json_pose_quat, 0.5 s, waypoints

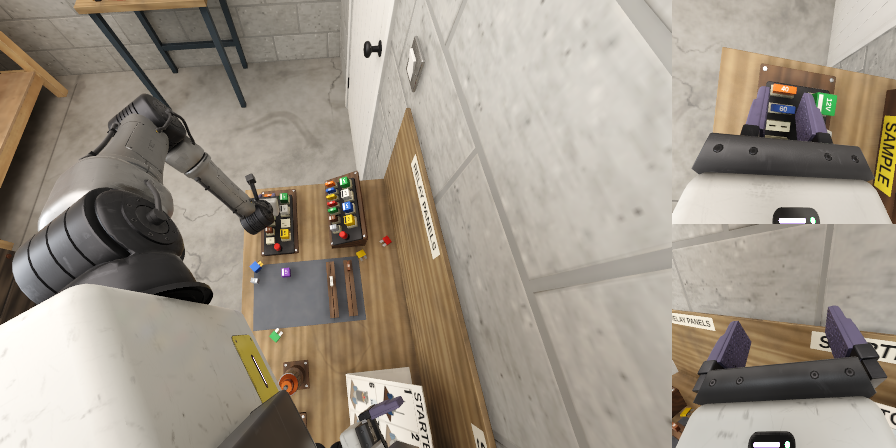R 196 -156 393, 92 -11 38, -19 -97 17, 94. L 224 524 70, 34 62 -71, 88 -48 0, 35. Base. Head 56 69. Camera 191 47 905, 20 30 -93, 83 -56 0
{"right": {"position": [0.196, -0.156, 0.393], "rotation": [0.125, 0.558, 0.016, 0.820], "gripper": 0.094}, "left": {"position": [0.224, 0.524, 0.070], "rotation": [0.195, -0.794, -0.473, -0.327], "gripper": 0.035}, "base": [0.000, 0.000, 0.000], "head": [0.982, 1.200]}

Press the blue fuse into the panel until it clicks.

{"left": {"position": [0.225, 0.527, 0.072], "rotation": [0.195, -0.794, -0.473, -0.328], "gripper": 0.022}, "head": [0.980, 1.200]}
